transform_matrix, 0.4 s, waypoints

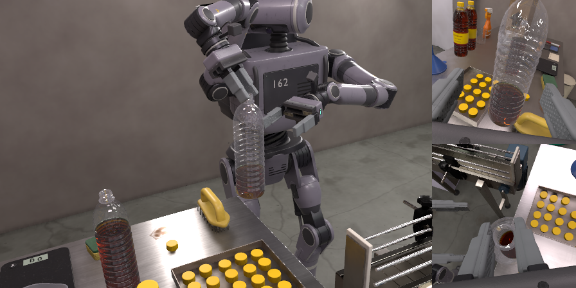R 505 -349 399, 54 31 -78, 49 -87 -1, 27. L 487 -246 290, 34 -92 -18, -94 -35 0, 94. Camera 1378 -773 692, -86 33 -39, 38 92 -7
right matrix: 0.690 0.486 0.536 0.505 0.374 -0.874 0.311 -0.349 0.620 -0.014 -0.785 0.399; gripper: 0.027
left matrix: 0.059 -0.938 0.342 0.487 -0.168 -0.347 -0.923 -0.246 0.984 -0.003 -0.178 0.290; gripper: 0.094

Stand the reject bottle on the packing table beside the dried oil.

right matrix: 0.799 0.217 0.560 0.469 0.173 -0.976 0.133 -0.422 0.575 -0.009 -0.818 0.398; gripper: 0.023
left matrix: 0.051 -0.938 0.344 0.469 -0.166 -0.347 -0.923 -0.194 0.985 -0.010 -0.173 0.300
